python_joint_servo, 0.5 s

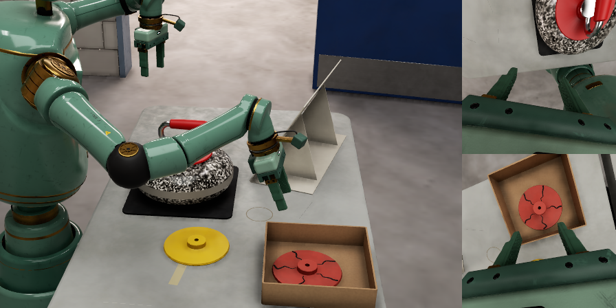R joints 63 65 -46 93 94 -104 79, 555 -471 205, 32 -14 -94, -44 -90 -1, 65. L joints 101 38 -72 126 152 -132 -83, 369 137 313, -1 0 -100, -66 -75 0, 75. Torso joints 287. Base. Camera 74 -1718 990, 25 86 -46, 96 -27 1
right.servo_j([1.099, 1.133, -0.795, 1.621, 1.639, -1.819, 1.381])
right.gripper.move(0.065)
left.servo_j([1.762, 0.670, -1.251, 2.205, 2.645, -2.308, -1.441])
left.gripper.move(0.075)
torso.move(0.287)
base.move(0.000, 0.000, 0.000)

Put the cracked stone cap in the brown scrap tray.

finish()
